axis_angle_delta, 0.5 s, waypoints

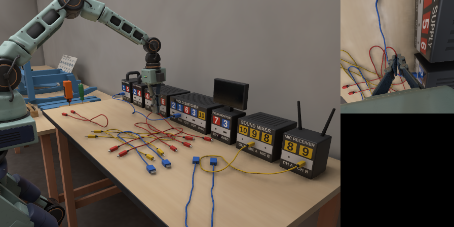R 606 -66 64, 1 -7 -100, 99 15 0, 3. Base. Camera -68 -1044 415, 58 76 -30, 79 -61 0

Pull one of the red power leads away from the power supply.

position: -2.7 -1.4 18.4; rotation: -0.19 -0.98 0.08 1.3; gripper: 0.0
